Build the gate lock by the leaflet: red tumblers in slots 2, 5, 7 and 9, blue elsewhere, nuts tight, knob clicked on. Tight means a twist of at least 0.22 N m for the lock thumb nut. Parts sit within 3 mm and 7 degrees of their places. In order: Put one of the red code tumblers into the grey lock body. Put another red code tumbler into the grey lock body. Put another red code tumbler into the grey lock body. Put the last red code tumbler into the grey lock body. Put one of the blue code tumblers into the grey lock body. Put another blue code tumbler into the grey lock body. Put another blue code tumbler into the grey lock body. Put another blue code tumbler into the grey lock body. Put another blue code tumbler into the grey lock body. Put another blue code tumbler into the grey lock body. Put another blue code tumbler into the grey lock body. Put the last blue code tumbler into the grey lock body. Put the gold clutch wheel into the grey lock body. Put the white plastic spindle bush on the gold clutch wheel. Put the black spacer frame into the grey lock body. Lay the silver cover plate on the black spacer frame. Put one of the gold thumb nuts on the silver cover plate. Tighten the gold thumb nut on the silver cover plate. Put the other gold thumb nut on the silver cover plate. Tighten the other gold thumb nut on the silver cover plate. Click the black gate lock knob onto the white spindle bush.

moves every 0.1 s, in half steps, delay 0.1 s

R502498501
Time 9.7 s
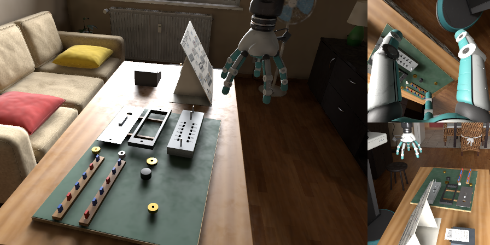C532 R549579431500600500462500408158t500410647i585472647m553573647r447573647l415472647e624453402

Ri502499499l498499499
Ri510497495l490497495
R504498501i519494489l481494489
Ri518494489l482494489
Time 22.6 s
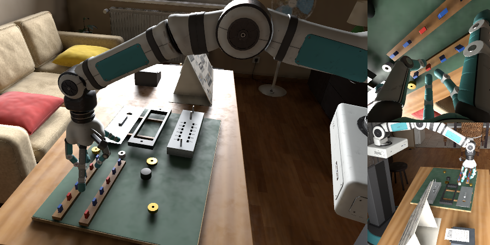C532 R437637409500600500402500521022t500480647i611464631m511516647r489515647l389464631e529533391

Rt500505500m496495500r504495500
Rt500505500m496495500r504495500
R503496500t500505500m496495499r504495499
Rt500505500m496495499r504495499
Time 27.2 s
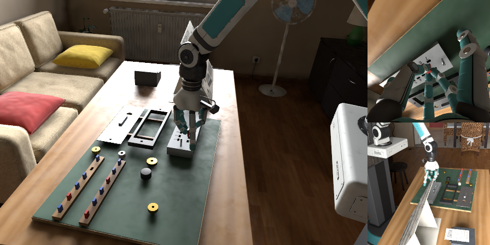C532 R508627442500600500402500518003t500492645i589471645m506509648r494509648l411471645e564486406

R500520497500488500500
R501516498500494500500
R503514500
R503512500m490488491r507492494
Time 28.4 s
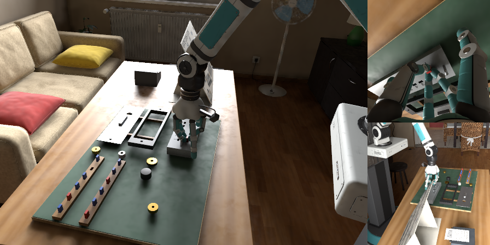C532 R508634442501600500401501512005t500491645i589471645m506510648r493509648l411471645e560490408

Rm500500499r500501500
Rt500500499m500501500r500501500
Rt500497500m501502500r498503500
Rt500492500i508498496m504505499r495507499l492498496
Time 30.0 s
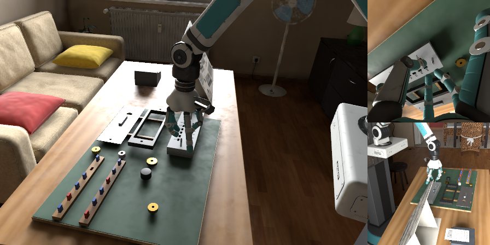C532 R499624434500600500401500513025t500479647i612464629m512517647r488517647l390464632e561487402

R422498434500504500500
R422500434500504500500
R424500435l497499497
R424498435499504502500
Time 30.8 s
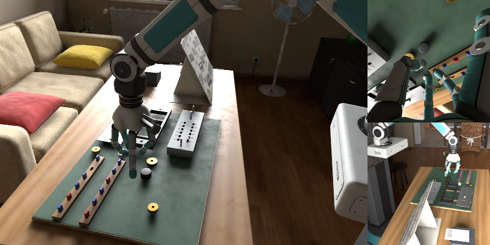C532 R465624406501600500402501519025t500479647i612464629m512517647r488517647l389464631e544499389

R432514441
R444528451
R467540471500502503500
R487540490
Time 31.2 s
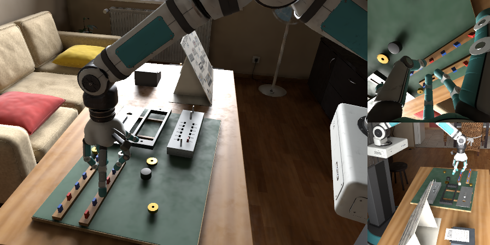C532 R452630395501600500402501521025t500479647i612464629m512517647r488517647l389464631e537510385

R502526501
hold
hold
R502496501500500500500
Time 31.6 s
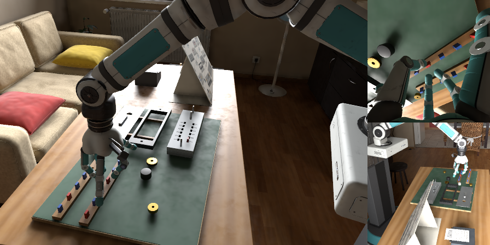C532 R452633395500600500402500521025t500479647i612464629m512517647r488517647l389464631e536512385

hold
hold
hold
R504512501
R505526504t500502500m499498500r501499500l498499498
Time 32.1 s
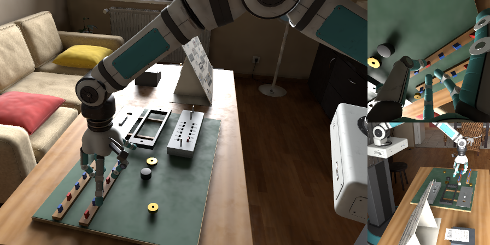C532 R452634395500600500402500521025t500479647i612464629m512517647r488517647l389464631e535513385

R503524502t500505500m497496500r503496500
R502510501t500505500m497496500
Rt500505500m497495500r503496500l499500499
Rt500505500m496495500r503496500
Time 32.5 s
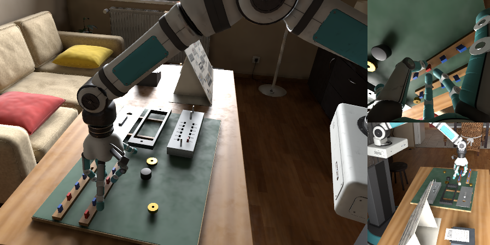C532 R452638396500600500402500521017t500484647i612464629m510513647r490514647l388463630e534515385

Rt500505500m496495500r503496500
Rt500505500m496495499r503495500
Rt500505500m496494500r504495500
Rt500502500m495494502r504495500
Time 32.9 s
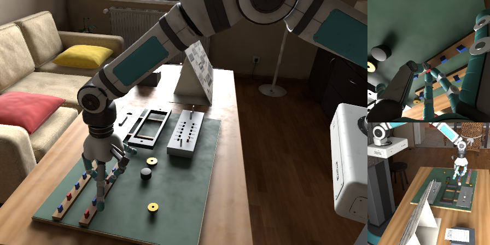C532 R452638396500600500402500521006t500489647i612464629m507509648r492509648l389464631e534515385

Rt500503497m497497497r503497497
Rt500509494i498500502m494493492r505494494l501500500
Rt500514492i496501504m492490489r508491492l504501503
Rt500514492i494502505r508490492l506502505
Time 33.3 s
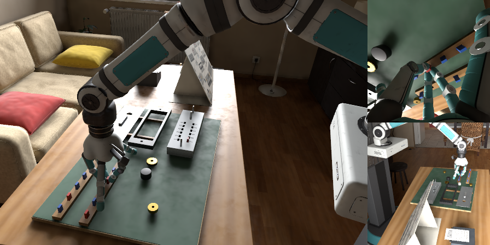C532 R452638396500600500402500521004t500490646i612464630m506507648r493508647l391465633e534515385

Ri494502505l505502504
Ri494502505l503501502
R502486501i494502505l502500501
R502466501i494502504m493490493
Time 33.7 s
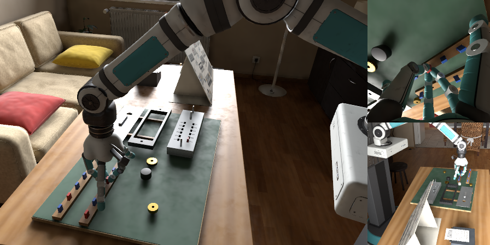C532 R452638396500600500402500521003t500491646i605466636m506508648r494508647l401468641e535514385

R503446502i494502504m493491493r508489492l498499499
R506432505i494502504
R521436519i493502504
R542452541i493502504l499500499
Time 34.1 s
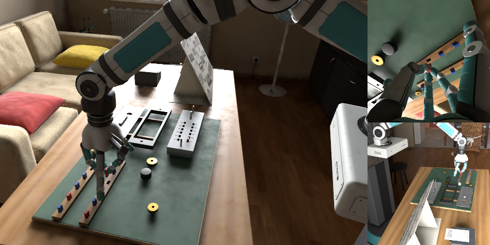C532 R453626396500600500402500521003t500491646i598468641m506508648r494508647l401467641e539506385

R561472558
R572488570i495502503m493491494l501501501
R577496574m494492494l503501502
R577498576
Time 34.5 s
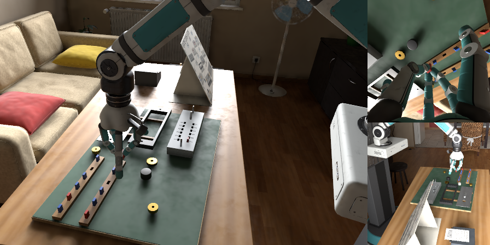C532 R466621409500600500402500521003t500491646i591470645m506508648r494508647l401468640e547496391

R577498576r508488491l500500499
R578498575l500500499
R578498575t500513492l501501501
R577498576m494493495l505502503
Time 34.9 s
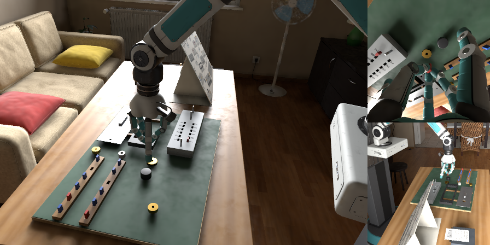C532 R482621425500600500402500521003t500491646i589471646m506508648r494508647l403469641e555490399

R577498576
R576498575l502500501
R577498574l501500500
R577500574
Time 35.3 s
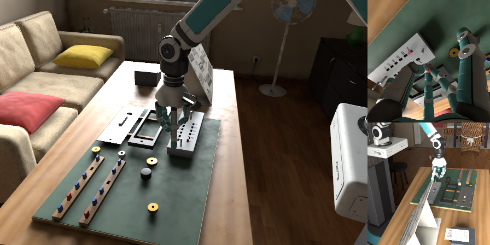C532 R498621441500600500402500521003t500491646i589471646m506508648r494508647l407470644e563487406

R564510561
R540524539m494493496r508487491l503501501
R519526518501498498500
R508514506
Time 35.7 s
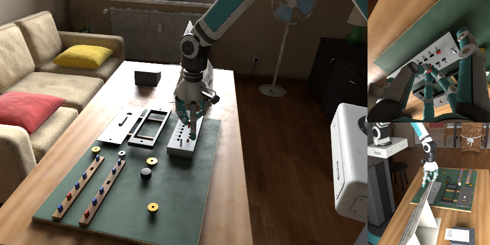C532 R510625452500600500402500521003t500491646i589471646m506508648r494508647l409471644e565488411

R503502500500500500500
hold
hold
hold
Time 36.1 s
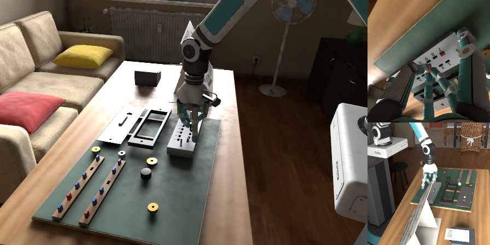C532 R510626452500600500402500520003t500491646i589471646m506508648r494508647l411471645e565488411

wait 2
R500508503t500514491r509486490
R500518503500498500500
R500520503
R502516501
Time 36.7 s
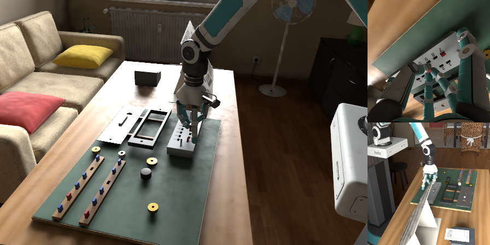C532 R510629453500600500402501520003t500492646i589471646m506508648r494508647l411471645e564490413

R503512500
R503510500
R503506500
hold
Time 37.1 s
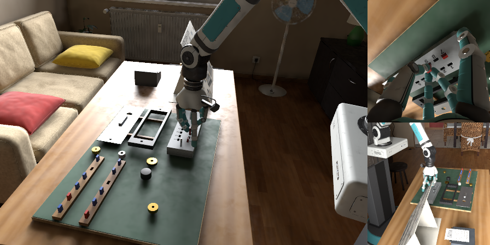C532 R510631453500600500402501520003t500492646i589471646m506508648r494508647l411471645e563491414

hold
R503502500
hold
hold
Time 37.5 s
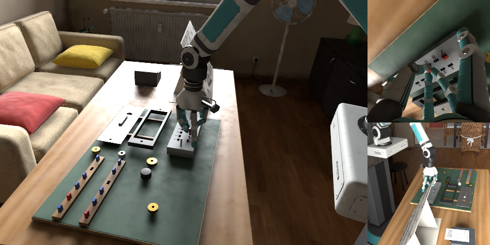C532 R510632453500600500402501520003t500492646i589471646m506508648r494508647l411471645e562491414

R500500500
Rt501514491r510485489
hold
hold
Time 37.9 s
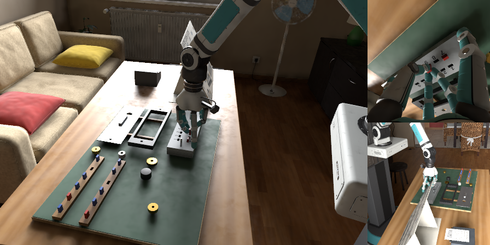C532 R510632453500600500402501520003t500492646i589471646m506508648r494508647l411471645e562492414

R503502500
R503506500t501511493m496495496r508489492
R502506501t500504498m499498499r503496498
R502502501t500499500m500501500r499500500
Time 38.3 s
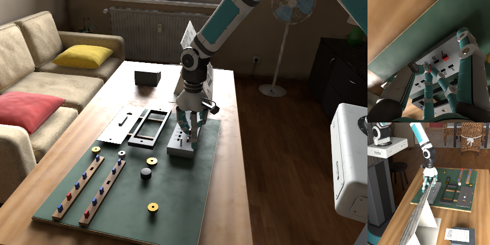C532 R510633453500600500402501520003t500492646i589471646m506509648r494508647l411471645e562492414

hold
R501500498t500499500m501501500r500501500
Rr500501499
Rt500498499m502503500r499502499
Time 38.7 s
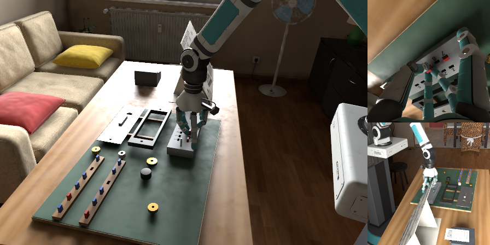C532 R510634453500600500402500520007t500489647i589471646m507509648r492510647l411471645e562492414

Rt500493499i508497496m506507499r497505499l492497496
Rt500490500i513496492m507509499r497505500l485495491
Rt500494501i516495489m504506499l484495490
Rt500498501i514495489m501502500l486496490
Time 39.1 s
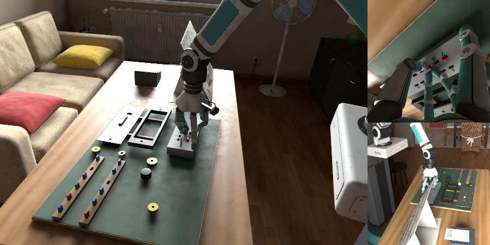C532 R510634453500600500402500520021t500481646i598468641m512516647r490514646l401468640e562492414

Ri511496491m499499500l490497493
Rl493498495
R502496501t500499500i504499497r499501500l497499497
R502478501i503499498
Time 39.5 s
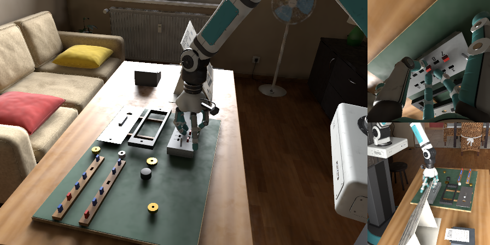C532 R510634453500600500402500520022t500481647i611464631m511516647r489515647l389464631e562492414

R498458496m501501500r499502500
R483452474t500499500
R467458448t500499500
R451474430
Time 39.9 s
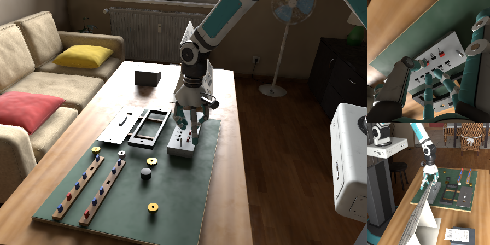C532 R507626449500600500402500520024t500480647i613463629m512516647r488516647l388464630e564488409

R444490420
R440498414
R440498414
R442498416
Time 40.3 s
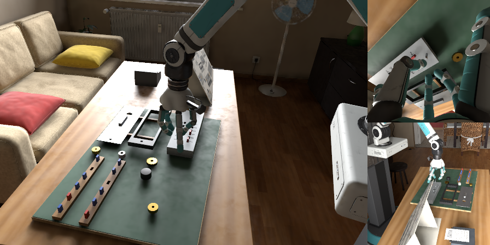C532 R495624432501600500402501520025t500479647i613463629m512517647r488517647l388464630e558488400

R442498416
R439498416
R441498417
R442498416499502502500
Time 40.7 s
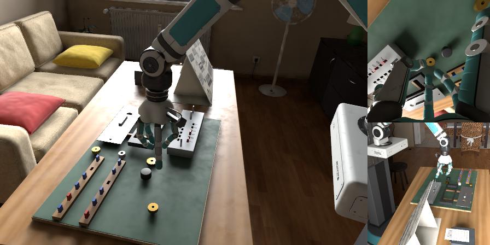C532 R480624412501600500402501520025t500479647i613463629m512517647r488517647l388464630e551492392

R442498416
R441498417
R441500417
R442498416
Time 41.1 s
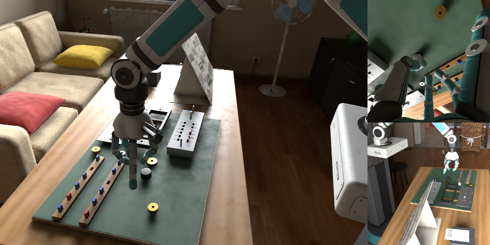C532 R468624396501600500402501521025t500479647i613463629m512517647r488517647l388464630e545497383

R442498416
R441498417
R442500418
R447512425
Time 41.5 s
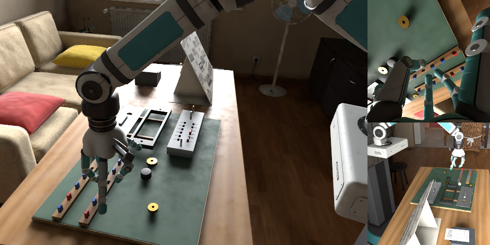C532 R454624378501600500402501521025t500479647i613463629m512517647r488517647l388464630e538506375

R455526434
R473540460
R493542487
R502526501
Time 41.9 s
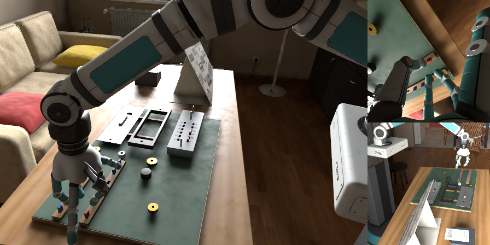C532 R446632366501600500402501521025t500479647i613463629m512517647r488517647l388464630e533516371

hold
hold
hold
hold
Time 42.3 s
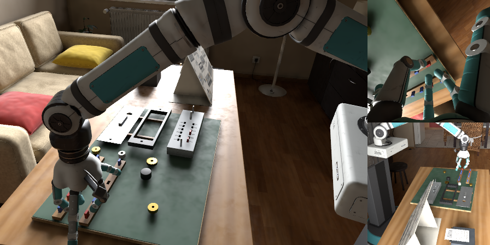C532 R446633366500600500402500520025t500479647i613463629m512517647r488517647l388464630e533516371

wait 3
R504512501
R504526501t500502500m499498500r501498500
R504524501t500505500m497496500r503496500
R503510502t500505500m497496500r503496500
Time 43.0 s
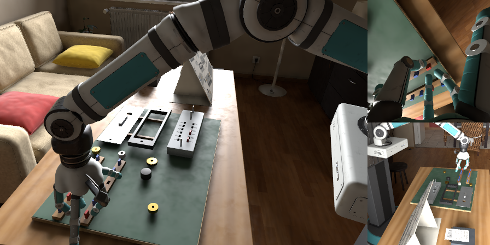C532 R446637366500600500402500520022t500481647i613463629m511515647r489515647l388464630e532519371

R503502502t500505500m496495500r503496500
Rt500505500m496495500r503496500
Rt500505500m496495500r503496500
Rt500505500m496495500r504495500
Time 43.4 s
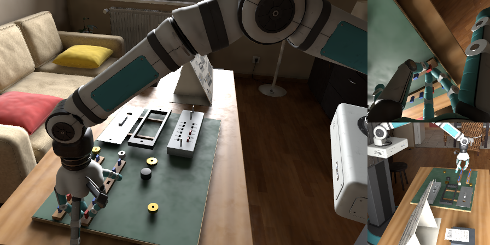C532 R446638366500600500402500520009t500488647i613463629m507510647r492511647l388464630e532519371

Rt500505500m496494501r504495500
Rm495493501r505494500
Rt500503498m496496497
Rt500508495i498501502m493492492r506493494l503501502
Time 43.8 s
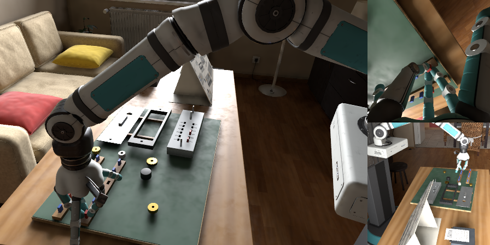C532 R446638366500600500402500520004t500489648i613463629m506508651r493508650l388464630e532519371

Rt500513491i495502505m491489488r508490490l506502505
Rt500515491i493502506m490488489r509490490l506502505
Rt500513492i494502505l506502505
Ri494502505m491488491l506502505
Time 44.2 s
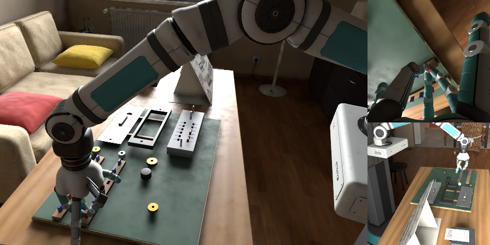C532 R446638366500600500402500520003t500491646i607465635m506507648r493508647l394466635e532519371

Ri494502505l506502504
R502496501i494502505l506502504
Rl507502504
Rl507502504
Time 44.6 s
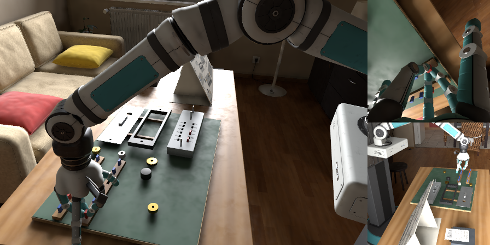C532 R446638366500600500402500520003t500491646i601467640m506507648r493508647l401468640e532519371

R504496501l506502504
Rl505502503
R502486501l505502503
R502466501
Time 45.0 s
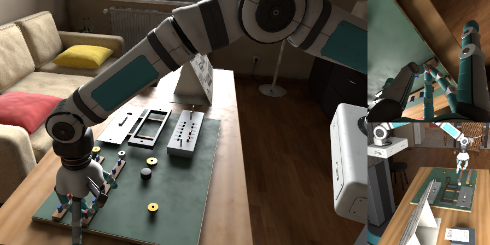C532 R446637366500600500402500521003t500491646i600468640m506507648r493508647l408470644e532518371

R503446502
R506432505
R514436518500516500500
R527450540500544500500
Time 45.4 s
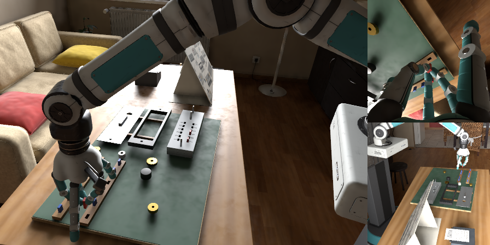C532 R447625368500600500403500525003t500491646i600468640m506507648r493508647l410471645e536510372

R541470561500568500500
R552486577500584500500
R558496584501592498500r509491493l501500500
R560498588500594497500
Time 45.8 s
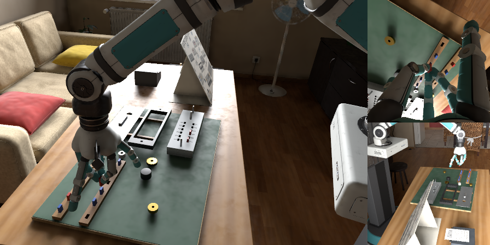C532 R457621383500600500433500574003t500491646i600468640m506507648r493508647l411471645e542501379

R560498588500594500500
R560498588500594500500
R561496587501594498500
R560498586501596498500
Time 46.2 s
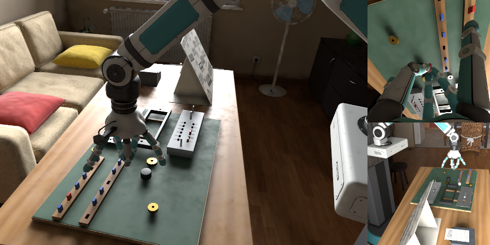C532 R470621402500600500497500600003t500491646i600468640m506507648r494508647l411471645e548494387

R559498587500596500500
R560498588500594500500
R560498588501594498500
R560498586501594498500
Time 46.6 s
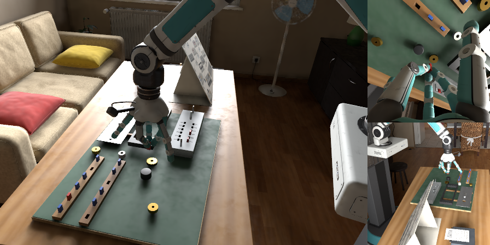C532 R482621420500600499563500578003t500491646i600468640m506507648r494508647l411471645e554490396

R560498586501594498500
R559498587503594500500m490488490
R559500587503594500500
R558500584500594500500
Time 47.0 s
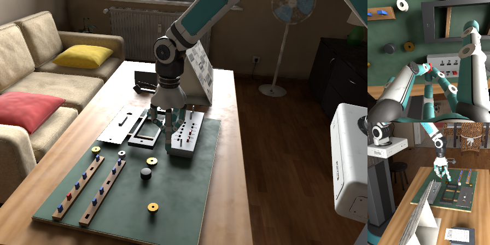C532 R496621441500600500600500510003t500491646i600468640m506507648r494508647l411471645e560488404

R548508568500576500500
R529522541501546498500
R514524518501520498500
R505514504
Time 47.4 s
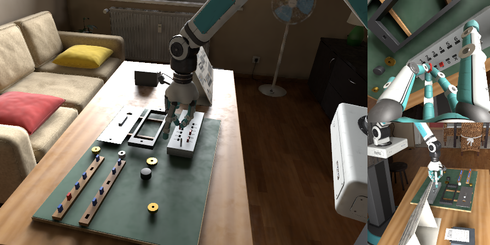C532 R502625449501600499598499480003t500491646i600468640m506507648r494508647l411471645e561490410

R503502500
hold
hold
hold
hold
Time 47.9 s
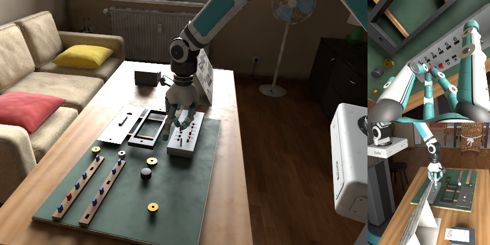C532 R502626449501600500598499480003t500491646i600468640m506507648r494508647l411471645e561490410

hold
hold
hold
R501500498
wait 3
R501508498502510501500
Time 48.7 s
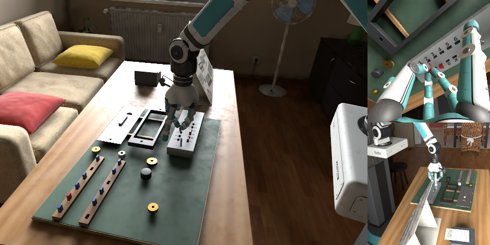C532 R502626449501600500598499480003t500491646i600468640m506507648r494508647l411471645e561490410

R500518497502518501500
R500520497500514500500
R501516498500506500500
R501514498
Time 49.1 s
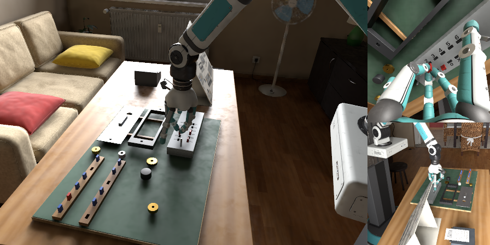C532 R501630448501600500596499471003t500491646i600468640m506507648r494508647l411471645e559492410

R503512500
R503508500
hold
Rm489488490r509492493
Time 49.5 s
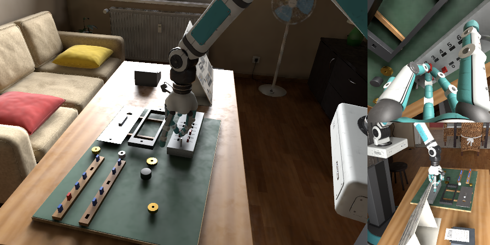C532 R501632448501600500596500471003t500491646i600468640m506507648r494508647l411471645e558493411

hold
hold
R502504501
R502510501t500510494m492491493r507494495
